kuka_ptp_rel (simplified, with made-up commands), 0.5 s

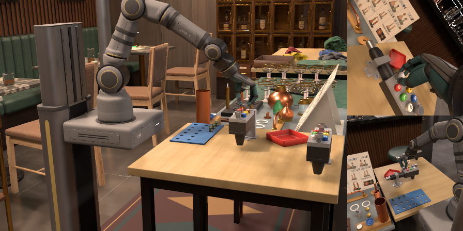R joints -14 14 -4 111 19 21 -25, 517 115 141, -2 -1 -100, 94 34 -2, 14, tips 12 26 105, 21 53 106, 5 53 105. Torso joints 519. Base. Camera 857 -1341 488, -38 89 -25, 92 38 -3

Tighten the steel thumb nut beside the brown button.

PTP_REL {A1 -38.56, A2 13.03, A3 -34.48, A4 -8.37, A5 -23.48, A6 19.04, A7 71.37}
GRIP(0.3)
SET_thumb({thumb_x 1.0, thumb_y -0.7, thumb_z 0.0})
SET_index({index_x -0.6, index_y -0.5, index_z -1.3})
SET_middle({middle_x -0.5, middle_y -2.3, middle_z -0.8})
